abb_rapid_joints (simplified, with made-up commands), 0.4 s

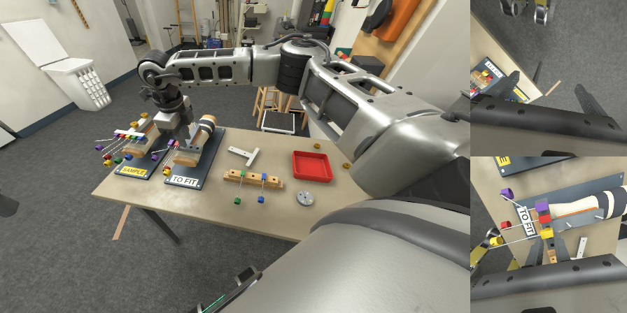R joints 93 22 -94 81 -92 88 12, 513 -95 958, 7 -6 -100, 73 -68 9, 22. L joints -30 126 50 123 -57 84 -125, 334 227 1095, 0 0 -100, 0 100 0, 110. Torso joints 411. Base. Head -31 47. Camera 108 -40 1284, 59 -35 -73, -51 -86 0
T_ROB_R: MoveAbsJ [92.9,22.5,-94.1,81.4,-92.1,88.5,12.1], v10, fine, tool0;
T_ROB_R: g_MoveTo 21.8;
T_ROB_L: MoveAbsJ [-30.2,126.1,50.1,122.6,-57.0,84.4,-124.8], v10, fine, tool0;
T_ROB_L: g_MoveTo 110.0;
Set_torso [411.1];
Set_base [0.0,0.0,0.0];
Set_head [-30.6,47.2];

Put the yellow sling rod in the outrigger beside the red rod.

T_ROB_R: MoveAbsJ [92.2,22.7,-94.5,81.3,-92.6,87.8,11.9], v20, fine, tool0;
T_ROB_R: g_MoveTo 9.8;
Set_base [-0.2,0.0,0.0];
